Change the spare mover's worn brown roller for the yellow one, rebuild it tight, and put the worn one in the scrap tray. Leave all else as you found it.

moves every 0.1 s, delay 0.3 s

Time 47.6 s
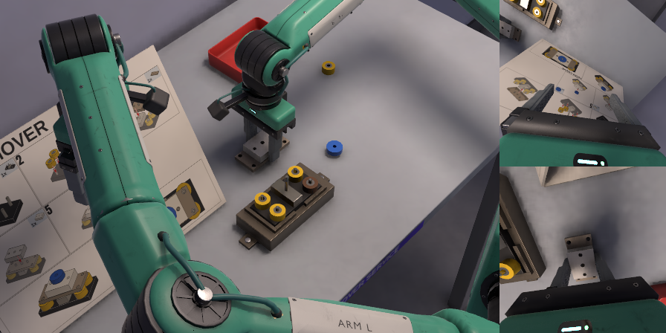C549 R499769490499600500430499571045e570696548 L444712428500600500458500409110e480668343

hold
hold
hold
R501494500
R501487500
R501482500
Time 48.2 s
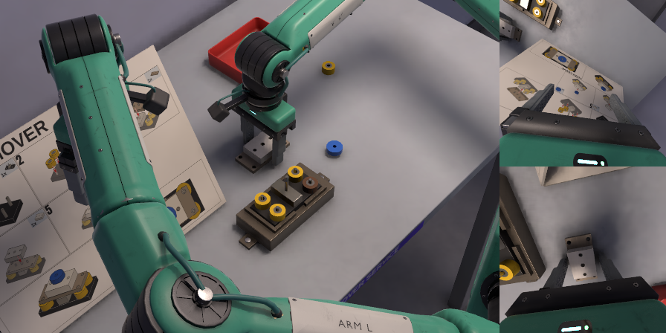C549 R499769490499600500430499571062e570697548 L444712428500600500458500409110e480668343

R502479498500498500500
R505478493500489500500
R510478486500479500471
R515476478500468500500e497490496
R518474473500459500500e496488495
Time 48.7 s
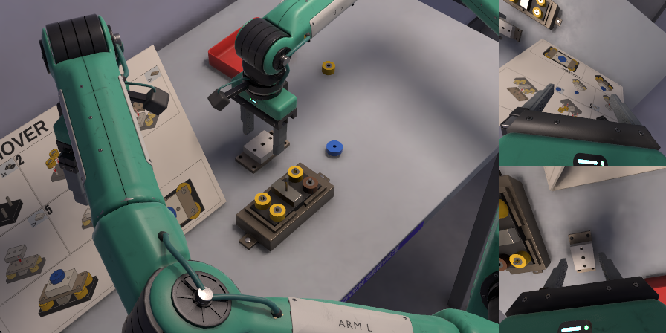C549 R499761490499600500427499568062e571694548 L444712428500600500458500409110e480668343

R520475470500455500500e494488493
R520476469500454500500
R520479470501455500500
R519483471500457500500
R517491475500462499500
